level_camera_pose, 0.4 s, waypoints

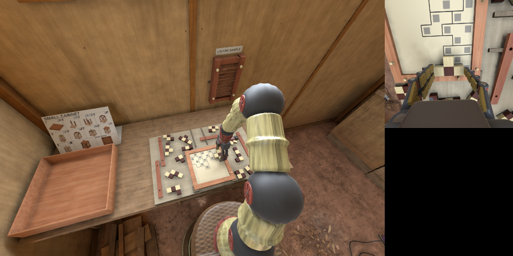R 197 904 506, 0 100 0, -26 0 97, 82. Base. Camera 966, 0 77 63, 100 0 0
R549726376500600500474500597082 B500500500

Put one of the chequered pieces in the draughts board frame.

R550729376500600500475500597074 B500499500
